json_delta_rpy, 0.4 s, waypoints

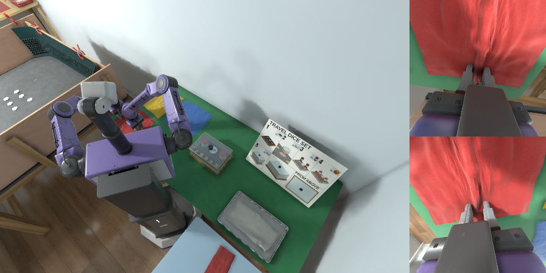R 428 16 13, 1 1 -100, 57 -82 0, 28. L 579 123 13, 0 0 -100, -58 82 0, 26. Base. Camera -464 -249 1146, 53 -11 -84, -27 -96 -4

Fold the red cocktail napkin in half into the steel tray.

{"right": {"position": {"x": 0.4, "y": -0.7, "z": -3.2}, "rotation": {"roll": -0.3, "pitch": 0.2, "yaw": 0.0}}, "left": {"position": {"x": 0.6, "y": 0.0, "z": -3.1}, "rotation": {"roll": -0.2, "pitch": 0.6, "yaw": 0.0}}}
